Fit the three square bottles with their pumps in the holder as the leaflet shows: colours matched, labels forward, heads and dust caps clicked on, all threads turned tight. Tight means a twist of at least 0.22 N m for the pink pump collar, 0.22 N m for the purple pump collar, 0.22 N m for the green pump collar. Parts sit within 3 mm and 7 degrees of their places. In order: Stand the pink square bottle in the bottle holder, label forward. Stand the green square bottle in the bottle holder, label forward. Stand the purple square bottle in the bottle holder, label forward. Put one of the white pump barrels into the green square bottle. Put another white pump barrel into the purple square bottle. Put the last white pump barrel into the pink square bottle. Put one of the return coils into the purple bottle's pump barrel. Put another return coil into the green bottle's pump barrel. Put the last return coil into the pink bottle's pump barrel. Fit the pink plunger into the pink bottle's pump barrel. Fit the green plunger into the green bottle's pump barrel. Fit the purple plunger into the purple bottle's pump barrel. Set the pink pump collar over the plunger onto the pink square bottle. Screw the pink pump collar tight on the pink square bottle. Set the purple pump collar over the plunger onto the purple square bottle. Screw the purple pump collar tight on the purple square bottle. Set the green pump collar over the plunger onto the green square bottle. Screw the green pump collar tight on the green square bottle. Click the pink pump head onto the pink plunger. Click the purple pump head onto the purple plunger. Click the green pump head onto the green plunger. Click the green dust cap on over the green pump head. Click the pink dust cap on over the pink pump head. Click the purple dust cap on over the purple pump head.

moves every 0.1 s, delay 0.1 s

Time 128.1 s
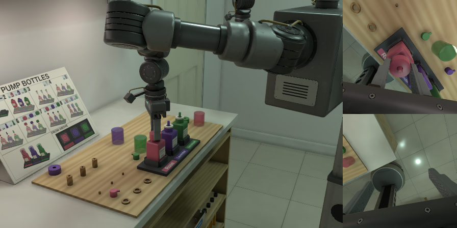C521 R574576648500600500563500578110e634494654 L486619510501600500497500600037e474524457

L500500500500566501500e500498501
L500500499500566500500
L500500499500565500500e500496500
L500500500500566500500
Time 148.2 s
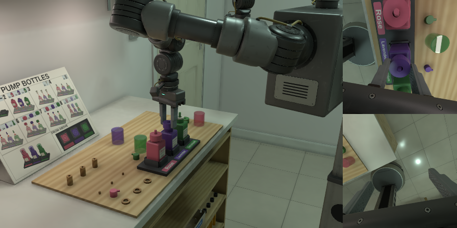C521 R574576648500600500563500578110e634494654 L496618530500600500443500582038e474519482

L500500500500563500500e501497501
L500500499500563500500
L500500499501562500500
L500500499500562500500e501496501
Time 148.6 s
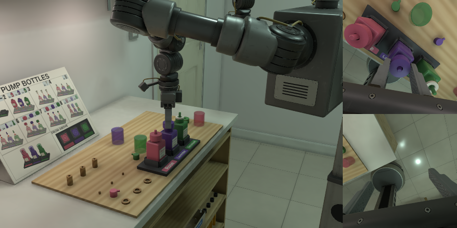C521 R574576648500600500563500578110e634494654 L496618530500600500523500597038e474518482

L501500500500562500500
L501500500500563500500
L501500500500563500500e501497501
L500500499500562500500
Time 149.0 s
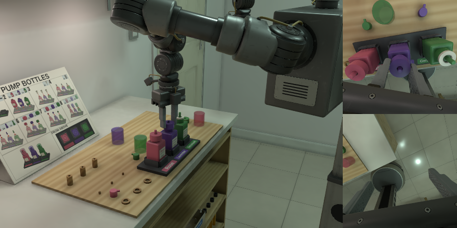C521 R574576648500600500563500578110e634494654 L496618531499600500588500548038e475517483

L500500499500562500500
L500500499500562500500e502495502
L500500500499563500500
L500500500499563500500
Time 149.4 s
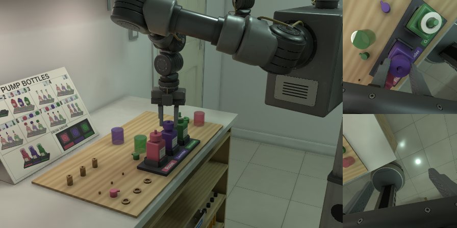C521 R574576648500600500563500578110e634494654 L496618530500600501595501468038e475515483

L500500499499562500500
L500500499500562500500
L500500499500562500500e498505497
L500500499500563500500
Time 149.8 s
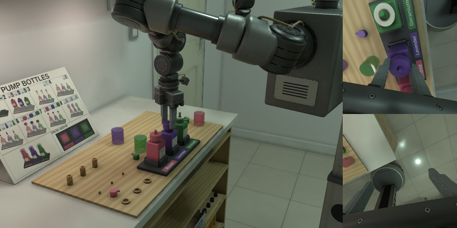C521 R574576648500600500563500578110e634494654 L496618531500600501540501408038e475516483

L500500499499559500500
L500500500499544500500
L500500500499526500511
L500500499500511500500
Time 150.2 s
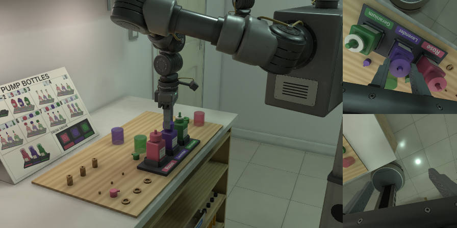C521 R574576648500600500563500578110e634494654 L496618531500600500472500404038e475517483

hold
hold
L500500500500496500500
L500500501499476500500
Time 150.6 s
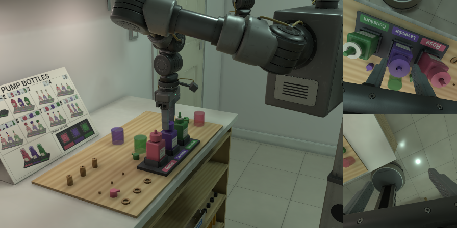C521 R574576648500600500563500578110e634494654 L496618530500600500467501406049e475517482

L501500501499453500500
L501500500500439500500e500500500
L500499500500435500500
L499499499500434500500
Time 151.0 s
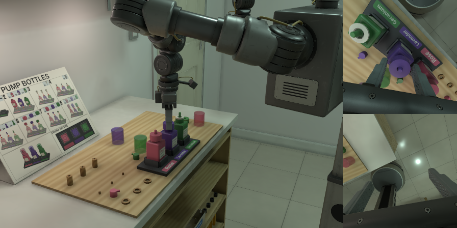C521 R574576648500600500563500578110e634494654 L496618530500600500527500404049e475517482

L500500500500434500500
L500500500500434501500
L500500500500435500500e500502500
L500500500500435500500
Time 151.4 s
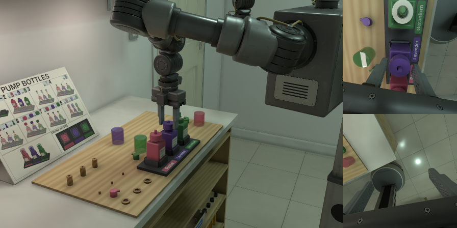C521 R574576648500600500563500578110e634494654 L496618530500600500591500459049e474519482

L500500500500435500500
L501500500500435500500e499502499
L500500500500435500500
L500500500500434500500
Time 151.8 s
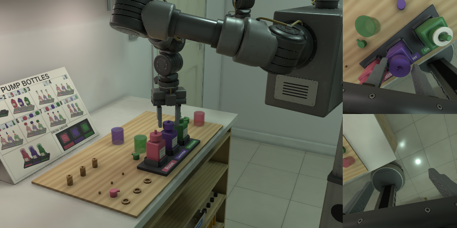C521 R574576648500600500563500578110e634494654 L496618530500600500590500543049e474520481

L500500500500434500500
L500500500500435500500e500503501
L500500499499436500500
L500500500500435500500
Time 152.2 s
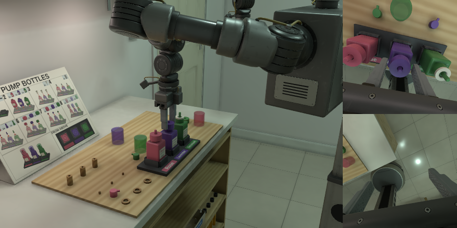C521 R574576648500600500563500578110e634493654 L496618530500600500524500597049e473522481

L501500500500435500500e500501500
L500500500500435500500
L500499500500436500500
L500499500500435500500
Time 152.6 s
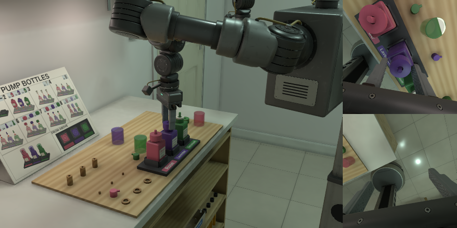C521 R574576648500600500563500578110e634494654 L496618530500600500442500581049e473523481

L500500500500434500500e499502499
L500500499500435500500
L500500500500435500500
L501500500500435499500e499503498
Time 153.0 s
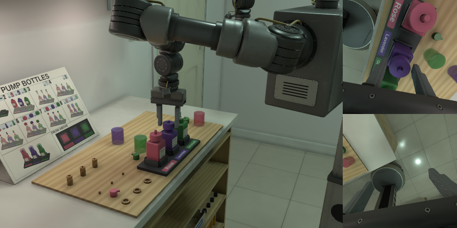C521 R574576648500600500563500578110e634494654 L496618530499600500400499507049e473524480

L500500500500438499500
L500500500500454500500
L500500500500473500479
L500500500500489500500
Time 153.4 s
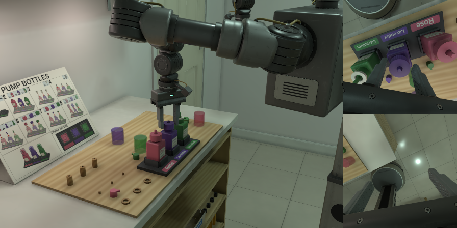C521 R574576648500600500563500578110e634494654 L496618530500600500420500440049e473525480

hold
hold
hold
hold
L500500499500524500500
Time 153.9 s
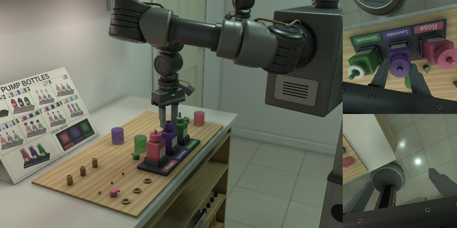C521 R574576648500600500563500578110e634494654 L496618531500600500424500435038e473525480

L500500499500549500500e501497501
L500500500500564500500
L500500500500565500500e502493503
L500500500500564500500
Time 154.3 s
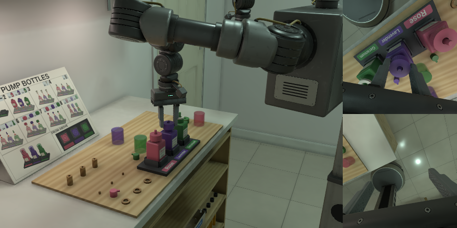C521 R574576648500600500563500578110e634494654 L496618530500600500400500492038e473524480

L500500500500565500500
L501500500500566500500
L501500500500565500500e501498503
L500500499500565500500
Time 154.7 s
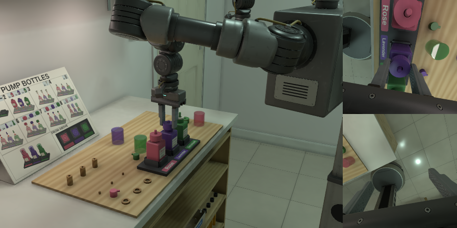C521 R574576648500600500563500578110e634494654 L496618531500600500429500571038e473523481

L500500499500565500500e501495501
L500500499500565500500
L501500499500566500500
L500500500500566500500e501497502
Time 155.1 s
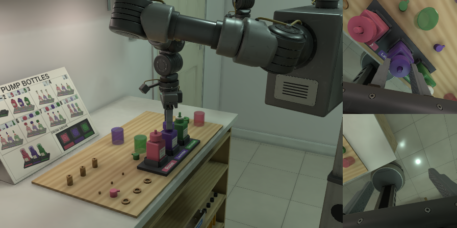C521 R574576648500600500563500578110e634494654 L496618530500600500508500600038e473522481

L500500500500566500500
L500500500500566500500
L501500499500565500500e501496501
L500500499500565500500
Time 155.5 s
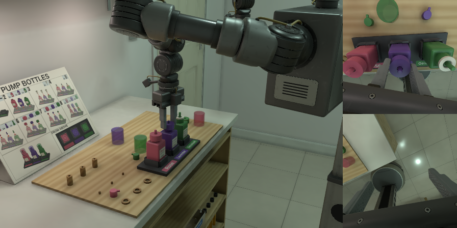C521 R574576648500600500563500578110e634494654 L496618531500600500582500558038e474521482

L500500499500565500500
L500500499500565500500e501496501
L500500499500565500500
L500500499500566500500
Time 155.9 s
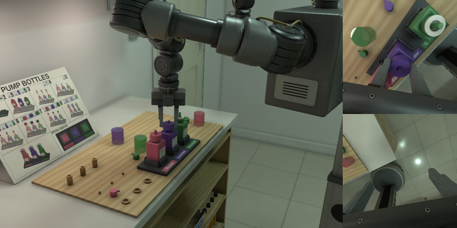C521 R574576648500600500563500578110e634493654 L496618530500600500597500475038e474519482

L500500500500566500500e501498501
L500500500499565500500
L500500500499565500500e502495504
L500500499500565500500
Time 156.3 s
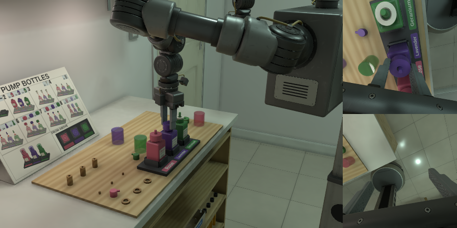C521 R574576648500600500563500578110e634494654 L496619531500600500542500409038e474518483

L500500499500562500500
L500500499500545500500e501495501
L500500500500526500511
L500500500500511500500
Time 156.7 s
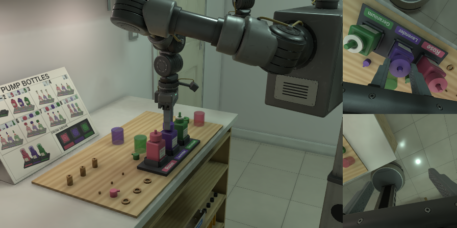C521 R574576648500600500563500578110e634494654 L496619530500600501472501404038e475517483

hold
hold
hold
hold
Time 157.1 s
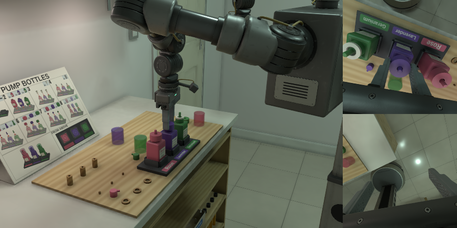C521 R574576648500600500563500578110e634494654 L496619530500600500467500406038e475517483

hold
hold
L501500500500496500500
L501500500499476500500
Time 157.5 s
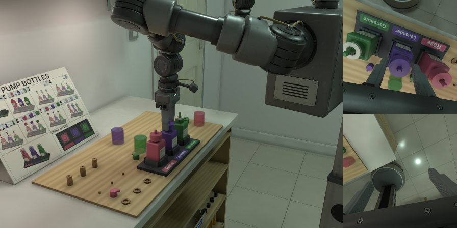C521 R574576648500600500563500578110e634494654 L496619530500600500468500405049e475517483

L500500500499453500500
L500500500500439500500
L500500499500435500500e499503498
L500500499500435500500
